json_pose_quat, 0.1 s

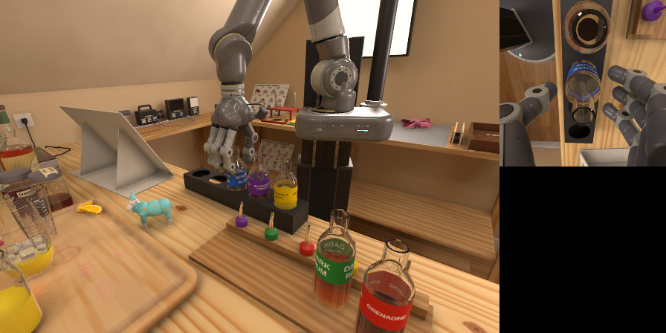R 337 -253 134, 0 0 -100, 91 -42 0, 78, tips 0 -48 177, 30 42 178, 0 53 179, -30 43 178. Base. Camera 947 -42 373, -89 -25 -37, -26 97 -3
{"arm": {"position": [0.337, -0.253, 0.134], "rotation": [0.001, 0.843, 0.539, 0.001], "gripper": 0.078, "thumb": [0.000, -0.048, 0.177], "index": [0.030, 0.042, 0.178], "middle": [0.000, 0.053, 0.179], "ring": [-0.030, 0.043, 0.178]}, "base": [0.000, 0.000, 0.000]}

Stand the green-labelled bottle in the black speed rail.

{"arm": {"position": [0.352, -0.238, 0.178], "rotation": [0.001, 0.847, 0.531, 0.001], "gripper": 0.086, "thumb": [0.000, -0.055, 0.177], "index": [0.030, 0.051, 0.178], "middle": [0.000, 0.055, 0.178], "ring": [-0.030, 0.052, 0.178]}}
